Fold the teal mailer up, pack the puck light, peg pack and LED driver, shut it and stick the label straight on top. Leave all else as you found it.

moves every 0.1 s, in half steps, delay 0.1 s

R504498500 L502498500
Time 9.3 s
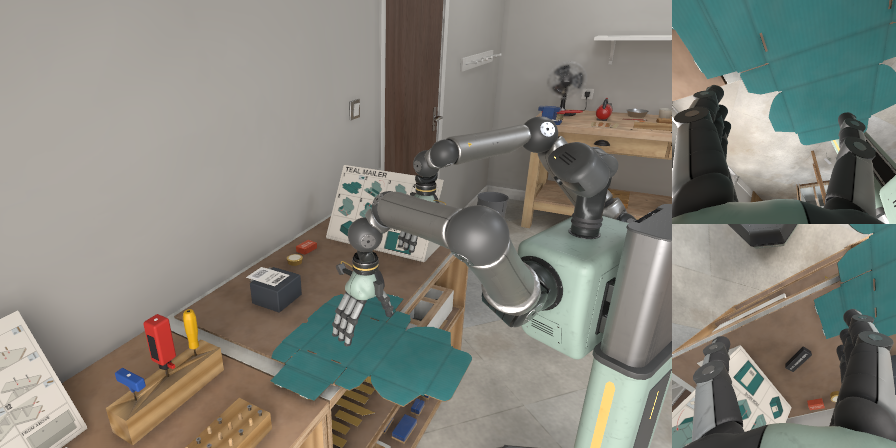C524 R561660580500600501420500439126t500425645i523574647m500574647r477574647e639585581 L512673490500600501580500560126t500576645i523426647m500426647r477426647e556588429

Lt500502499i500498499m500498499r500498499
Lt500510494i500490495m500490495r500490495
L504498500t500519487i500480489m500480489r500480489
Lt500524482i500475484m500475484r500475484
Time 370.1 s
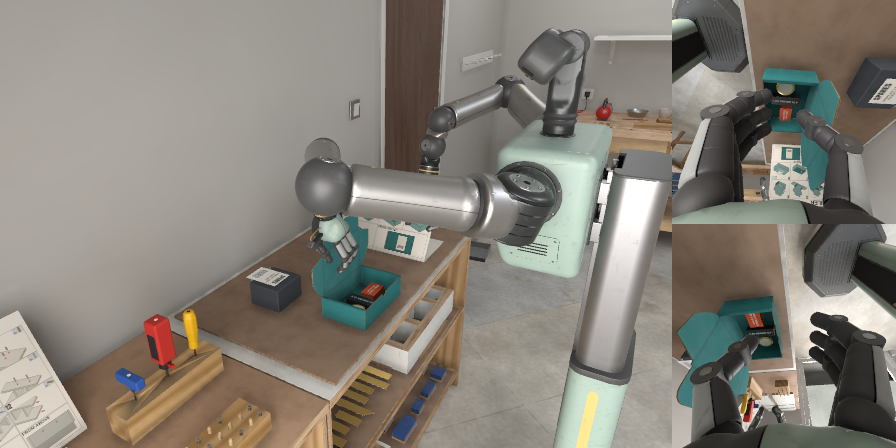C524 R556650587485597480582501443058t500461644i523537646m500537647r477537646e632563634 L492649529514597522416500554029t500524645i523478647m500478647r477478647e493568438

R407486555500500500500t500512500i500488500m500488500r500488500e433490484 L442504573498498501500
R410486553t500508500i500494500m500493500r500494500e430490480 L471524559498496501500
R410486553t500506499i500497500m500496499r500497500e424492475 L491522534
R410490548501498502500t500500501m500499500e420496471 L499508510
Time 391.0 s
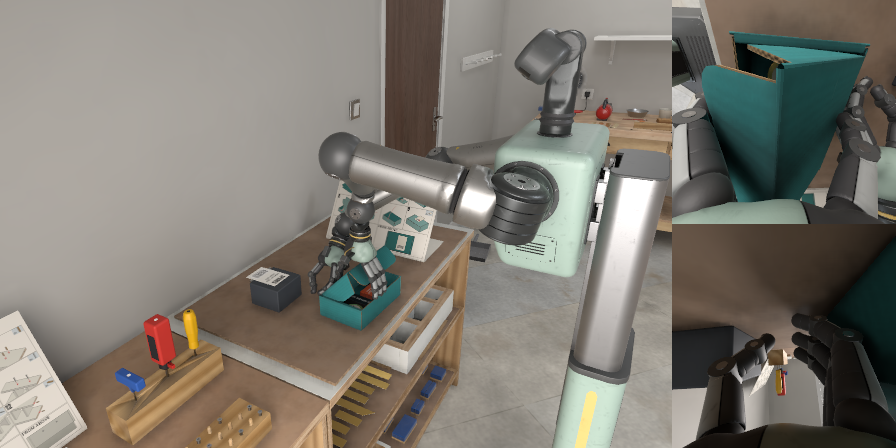C524 R479700574460571442583500444018t500480645i523518646m500517646r477518647e577610606 L510684555497600502419496559125t500572645i523431647m500430647r477430647e502571492

hold
Rm500504501
Ri500502500 L498498501503500505500t500486504i500506502m500506502r500506502
L493494504510500515500t500472505i500514503m500513503r500513503
L490490506516498521500t500461504i500520504m500519504r500519504
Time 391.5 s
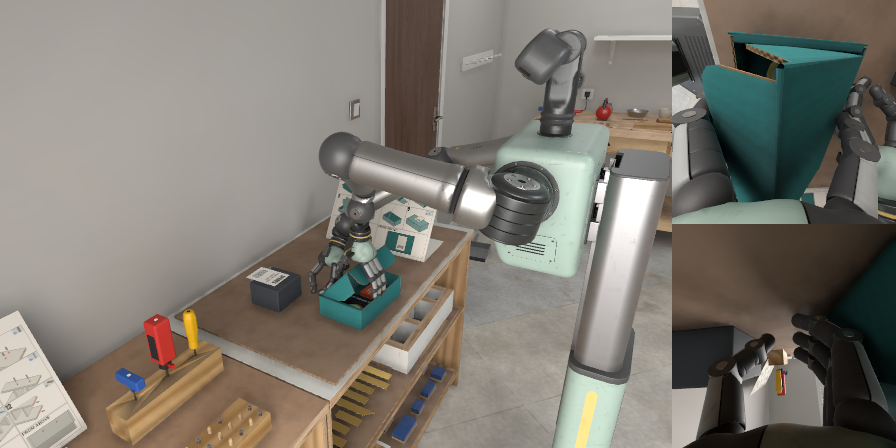C524 R479700574460571442583500444020t500480645i523518646m500518647r477518647e578610606 L510684556495600504419494559120t500570645i523432647m500432647r477432647e502570492

Ri500503501m500503500 L490488506517500523500t500468502i500518503m500517503r500517503e501484494
L492490505517500523500t500474499i500515501m500515501r500515501
Rm500499500 L493492504514500522500t500480497i500510499m500511499r500511499
Rm500497500 L493492504514500522500t500483496i500509499m500510499r500509499
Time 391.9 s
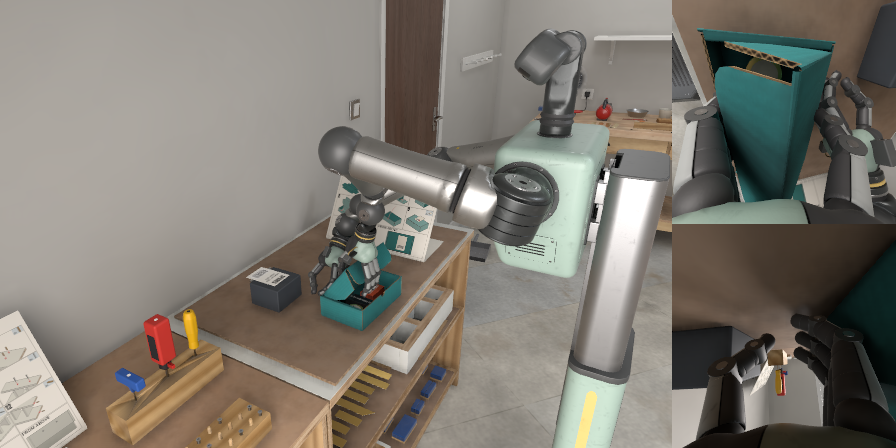C524 R480700574460571442583500444023t500480645i523517646m500521647r477518647e578611606 L507681558479596516422473556076t500544650i523451651m500450651r477450651e502567490

Ri500504502 L495494503516500521500t500484494i500511498m500511498r500510498
Ri500505502m500498499 L497496502516500521500t500483492i500514496m500513496r500513496
L497496502515500519500t500477489i500523494m500522494r500522494
Ri500505502 L498498501515500519500t500483493i500519496m500519496r500519496
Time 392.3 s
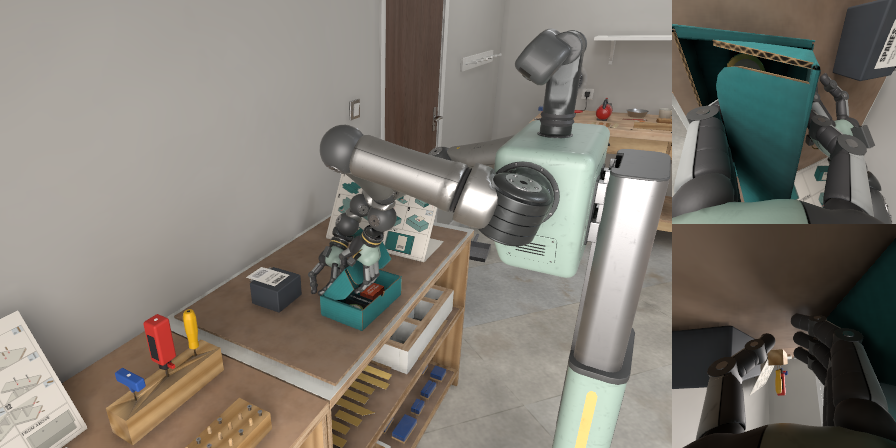C524 R480700574460571442582500443020t500480645i523517646m500518647r477518647e578611606 L505680559463589526427455552049t500529646i523463648m500463648r477462648e503567491

L500500500514500522500t500492498i500511499m500511499r500511499
Ri500505502 L503500498514502522500t500498501i500503501m500503501r500503501e500528512
L503502498515502519500t500501501i500501501m500501501e495540508
Ri500505502 L502502499512500516500t500501502
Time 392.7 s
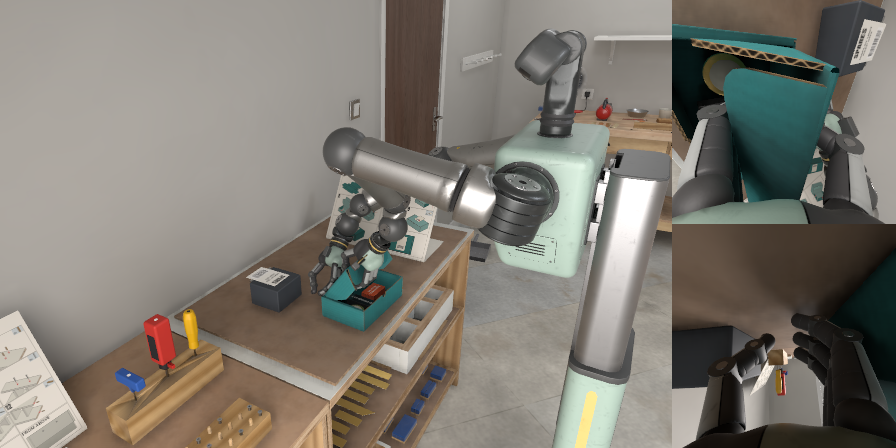C524 R480700574460571442582500443020t500480645i523517646m500518646r477518647e578610606 L505680559449578537437437546025t500520643i523478645m500478645r477478646e503572495

Lt500501501
Ri500506502 Lt500501501i500500501m500500501
Lt500501501m500499501r500499501
L501500497
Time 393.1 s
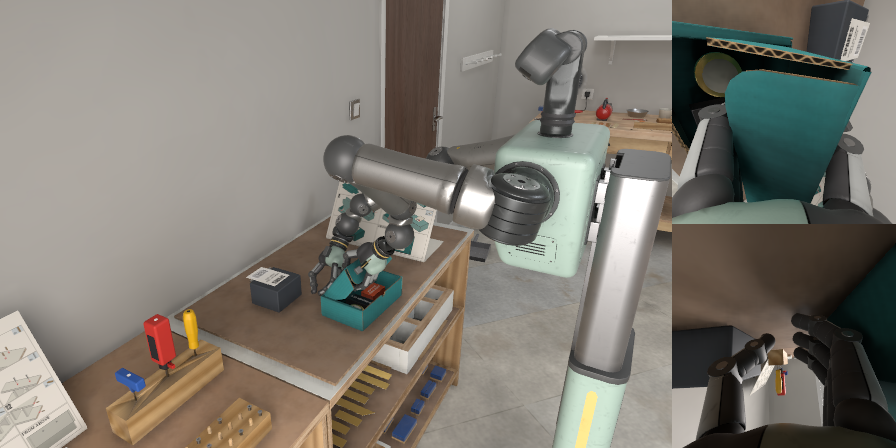C524 R480700574460571442582500443020t500480645i523517647m500518646r477518647e578610606 L505680560445573540440432543027t500522644i523478646m500478646r477477646e504573496

L502498496499500498500
L507494493498500497500t500499499i500501499m500501499r500501499
L511492491497500495500t500499499i500500499m500500499r500501499
Ri500506502 L511492491494500494500t500499499i500499499r500500499
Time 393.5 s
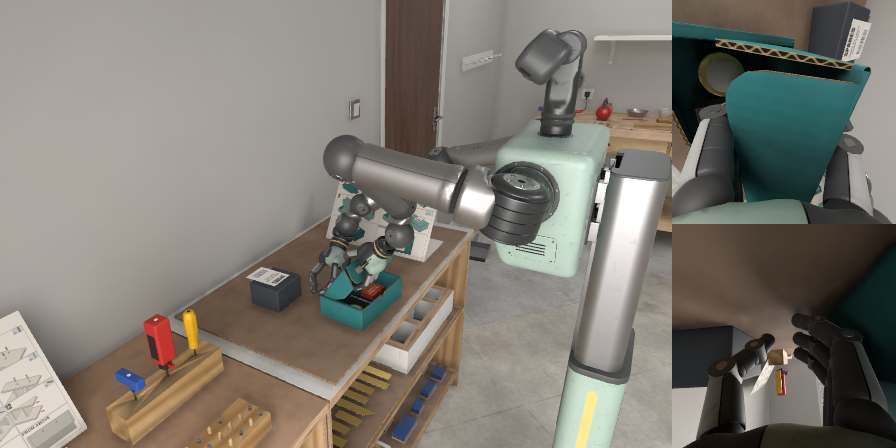C524 R480700574460571442582500443020t500480645i523518647m500518646r477518647e578610606 L505680559446574539440433543030t500525645i523478646m500477646r477476647e504573496

L512490490494500494500t500499499i500498500m500498500r500498500
L515488490496500493500i500498500
L517486489496500493500t500501499i500494500m500494500r500494500
L516484488496500493500t500506499i500489501m500490501r500489501
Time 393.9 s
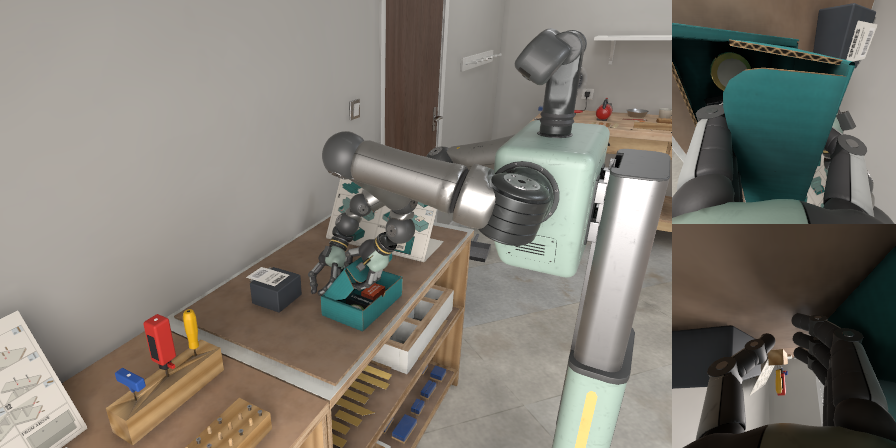C524 R480700574460571442582500443020t500480645i523518647m500518646r477518647e578610606 L508678557449578537437437546035t500529645i523476646m500476646r477475646e503571494

L516482488497500495500t500510499i500485500m500485500r500484500
L516482488497500495500t500514499i500482500m500482500r500485500
Ri500506502 L517480486496500493500t500512500i500489500m500488500r500490500
L519474485492500491500t500507500i500496500m500495500r500496500
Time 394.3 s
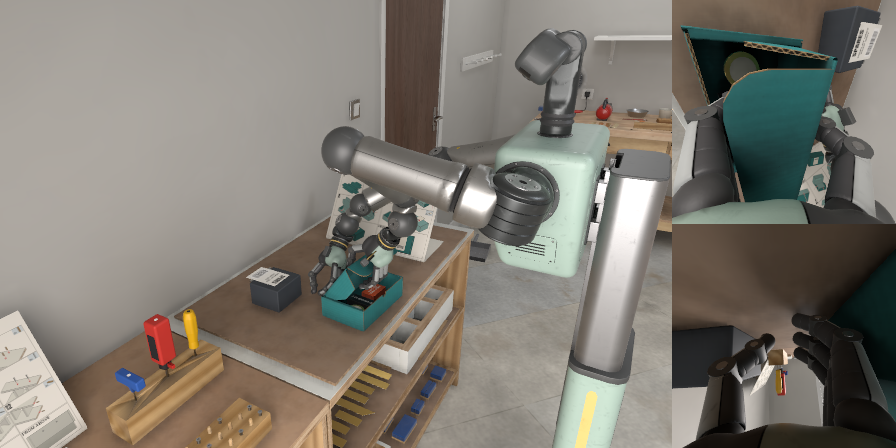C524 R480700574460571442582500443020t500480645i523518647m500518646r477518647e578610606 L512674555453582534434442548062t500539644i523459646m500459646r477460646e503567492

L519470485492500491500
Ri500507502 L521468484495500492500m500501500
L521466484494500490500
L521464484490500488500
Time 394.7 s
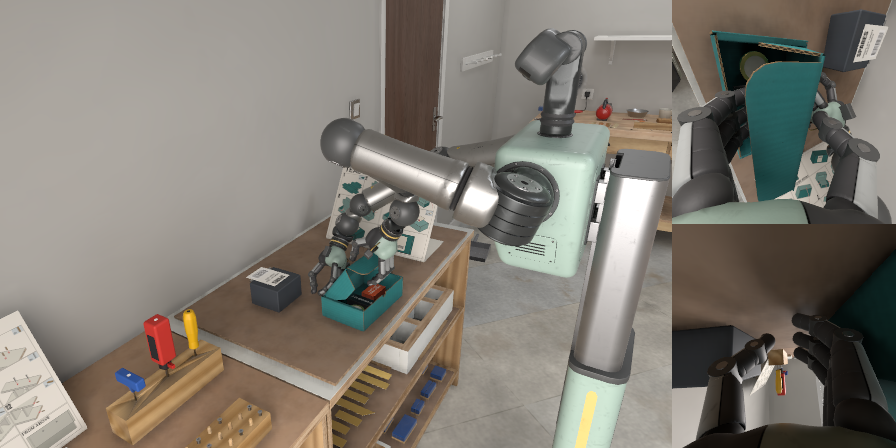C524 R480700574460571442582500443020t500480645i523518647m500518646r477518647e578610606 L515669552458586531431448550069t500544645i523457646m500457646r477457646e503562490

L521464484489500486500m500501500
L523464483490500485500
Ri500507501 L517470486492500488500
L509486492494500494500
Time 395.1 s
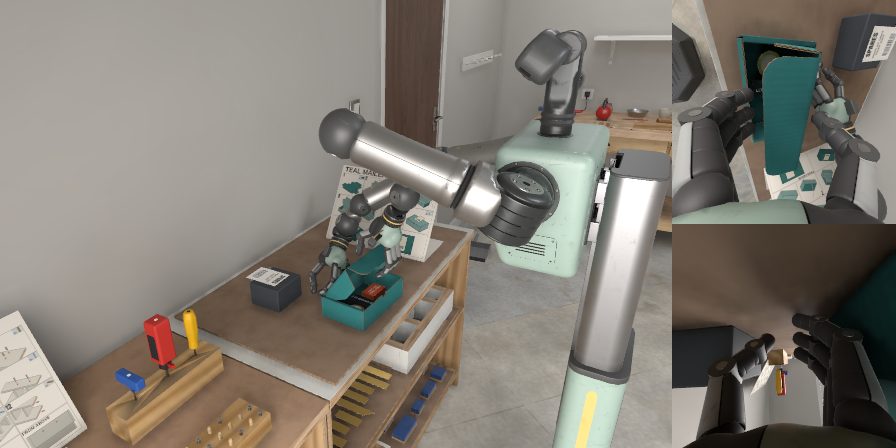C524 R480700574460571442582500443020t500480645i523518647m500518646r477518647e578610606 L520661549468591524426460554069t500544645i523458646m500458646r477457646e502557484

hold
hold
Ri500505502
hold
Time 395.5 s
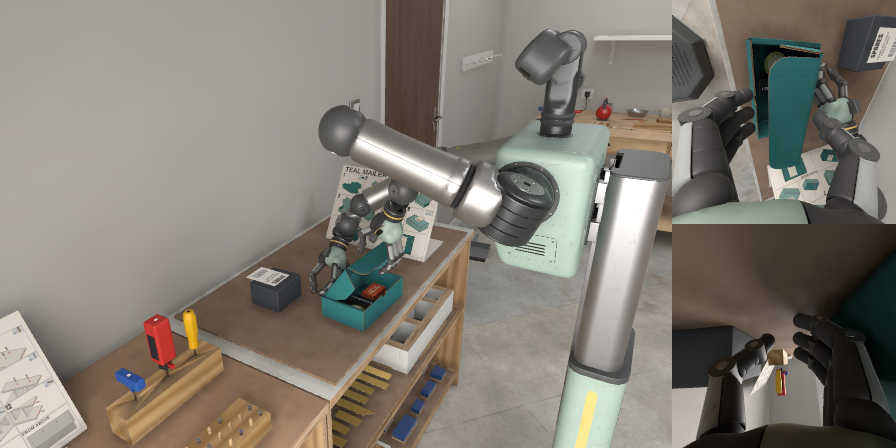C524 R480700574460571442582500443020t500480645i523519646m500518646r477518647e578610606 L521659548470593522425463555068t500544645i523458646m500458646r477457646e502556484

L502496499t500498500i500502500m500502500r500502500
R509500499500502500500i500504502 L498490501497498495500t500494500i500506500m500505500r500505500
R516500499500504500500 L497484502492498488500t500491500i500509500m500509500r500509500e499492487
R513502499500504500500 L495482503490500485500t500489500i500511500m500511500r500511500
L494484506491500487500i500504500m500504500r500504500
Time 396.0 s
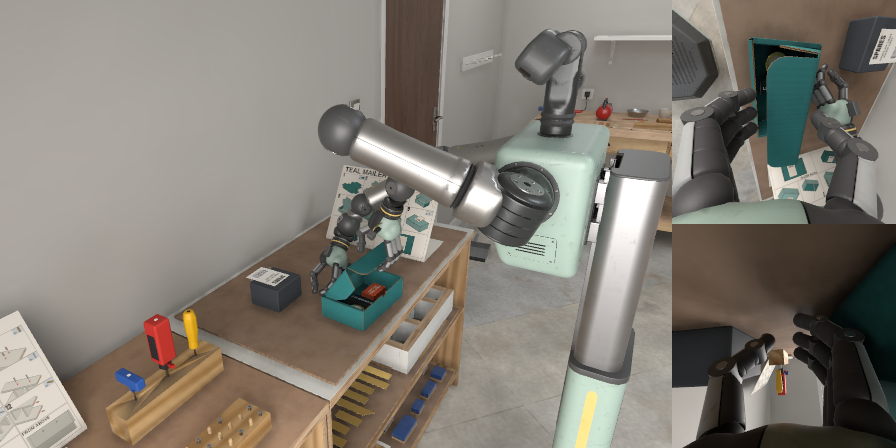C524 R481700574459571442582500442020t500480645i523519647m500518646r477518647e580610608 L520658548474595519423468555060t500540645i523462646m500462646r477461646e502554482

Ri500504501 L491490508492500488500t500500501
Ri500504501 L487498509494500490500t500499500i500502500m500502500r500502500
L485506510495500492500t500494499i500503500m500503500r500503500
L486512511496500493500t500482496i500509499m500509499r500509499
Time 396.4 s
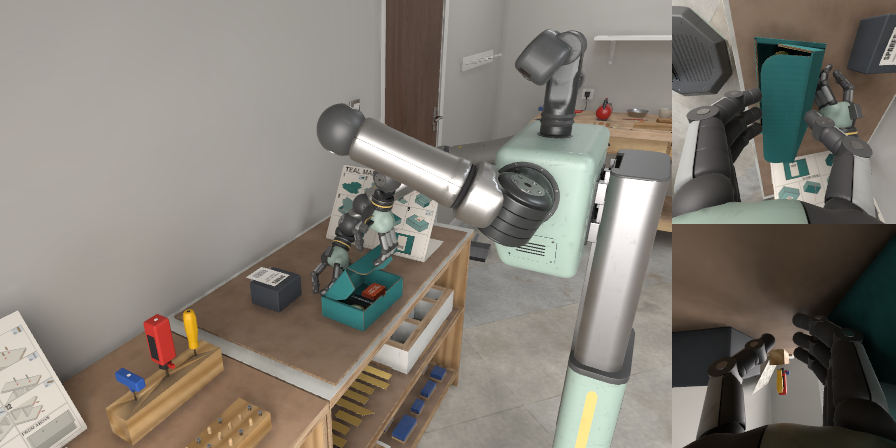C524 R481700574459571443581500442020t500480645i523519647m500518646r477518647e580610609 L518656550483598513421478557050t500534645i523467646m500467646r477466646e502555480

L493518507495500496500t500498500i500502500m500502500r500502500
L500522500t500503501
Ri500503501 L507526496
L509530492501500502500
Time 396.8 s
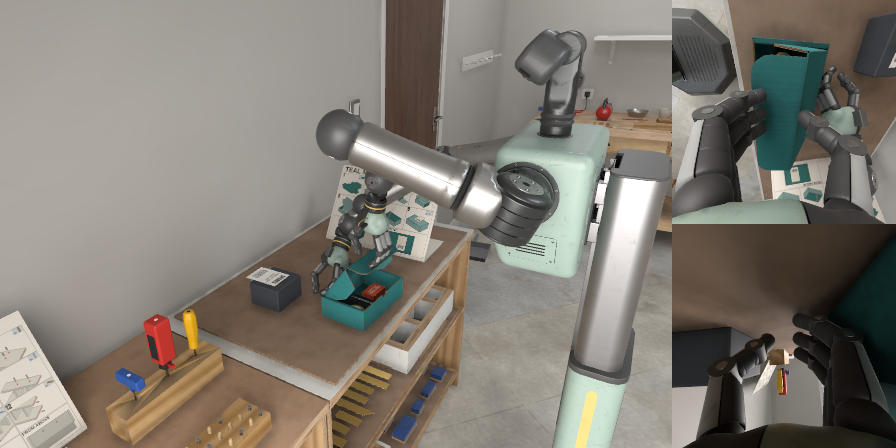C524 R481700574459571443581500442020t500480645i523519647m500518646r477518647e580610609 L516660551486599510420483558038t500527644i523471646m500471646r477471646e501558482

L509534492508500509500
L507534493514500517500
L503534498519500526500
L495530503520500528500e508514528
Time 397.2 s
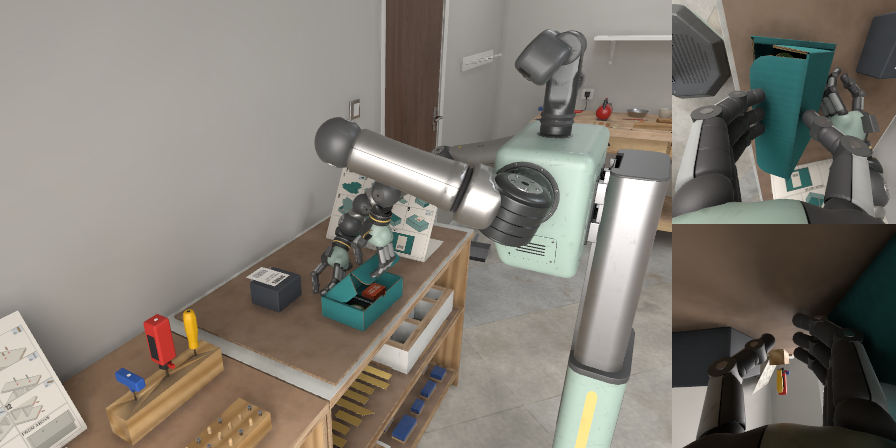C524 R481700574459571443581500442020t500480645i523518647m500518646r477518647e580610609 L518667550480597515422475557044t500531645i523470646m500470646r477469646e500562484

L489528509
L486526511500500500500
Rm500500501 L490518506
Li500500501r500501500
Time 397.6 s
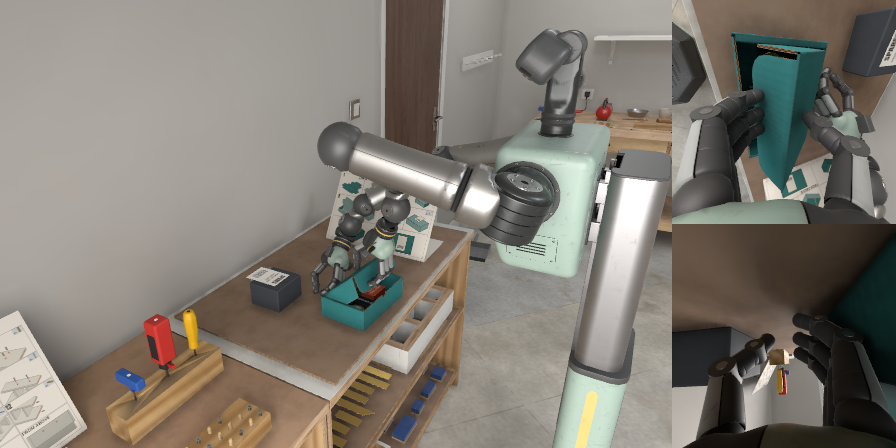C524 R481700574459571443581500442020t500480645i523519647m500518646r477518647e580610608 L515673552469593522425462554045t500532645i523470646m500469646r477469646e501565488

Ri500502501 L500500500
Lm500501500
Ri500502500 L502502499499500498500i500501500
Rm500500499 L505512497495500492500
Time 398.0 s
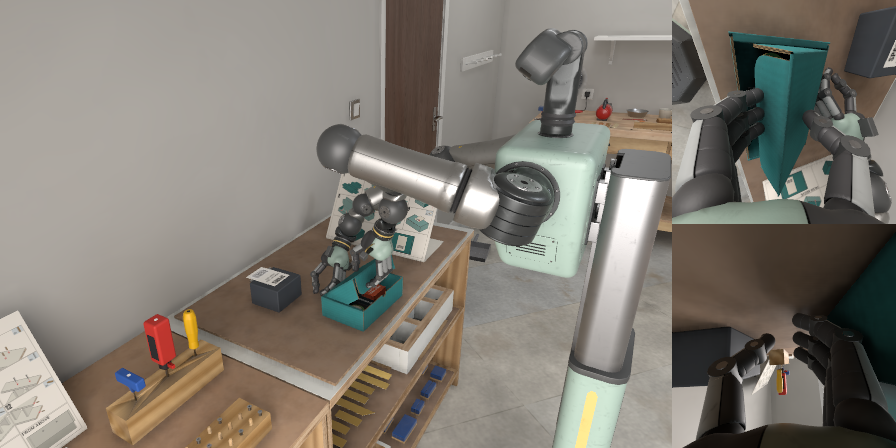C524 R481700574459571443581500442020t500480645i523518647m500518647r477518647e580610608 L515674552470593522425463554045t500532645i523469647m500469646r477469646e501566487

L506522494491500487500i500502500m500502500r500502500
L509526492496500493500
L512528490501500502500
L516528488503500505500
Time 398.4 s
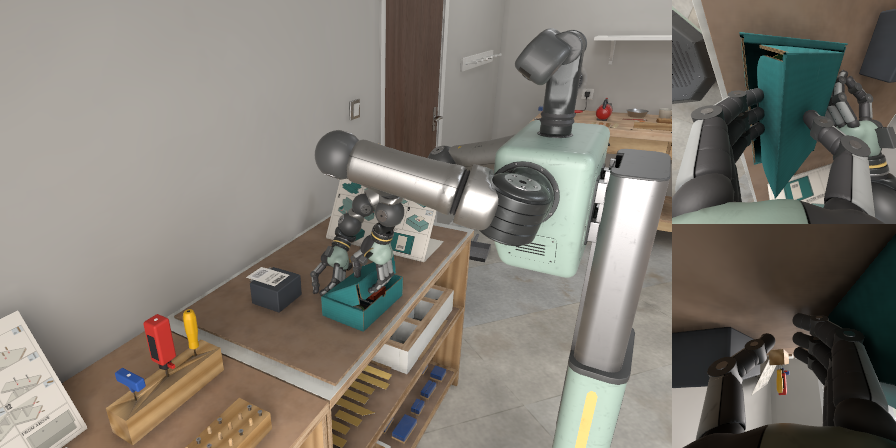C524 R481700574459571443581500442019t500480645i523519647m500518646r477518647e580610608 L517679551475595518423469556045t500532645i523469647m500469647r477469647e500569487

L514526489503500505500m500502500r500502500
L509516492i500503499
Ri500501501 Lt500498500
Lt500497500m500502500r500502500
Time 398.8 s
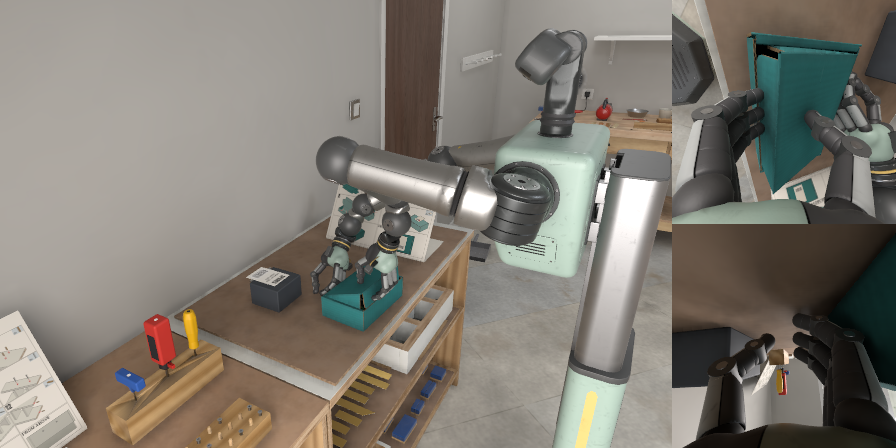C524 R481700574459571443581500442020t500480645i523518647m500518646r477518647e580610608 L519683549472594520424466555046t500534645i523470647m500470647r477470647e500572489

hold
L503502498499500498500m500502500r500502500
L510504494494500490500t500496500
L518508491488500484500
L521512489489500486500t500495499i500499500m500500499r500500499
